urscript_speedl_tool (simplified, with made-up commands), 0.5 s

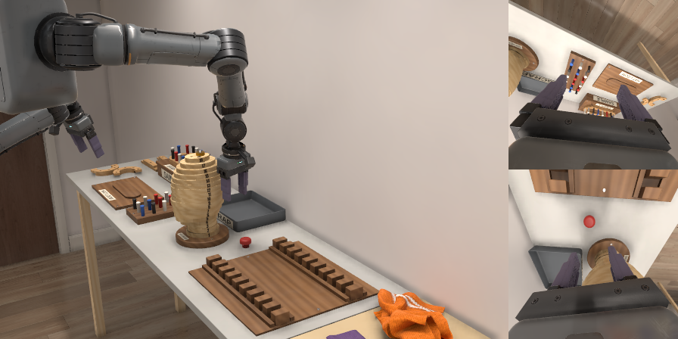R -85 651 1826, -3 99 11, -73 5 -69, 54. L -558 559 2035, 25 94 24, -70 0 71, 94. Base. Camera 818, -1 30 95, 100 4 0

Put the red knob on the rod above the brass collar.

right: speedl(in_tool([0.055, -0.010, 0.150, -0.12, 0.15, -0.44]), a=5)
right: rq_move(108)
left: speedl(in_tool([0.000, 0.000, 0.000, 0.00, 0.00, 0.00]), a=5)
left: rq_move(0)
set_base([0.000, 0.000, 0.000])
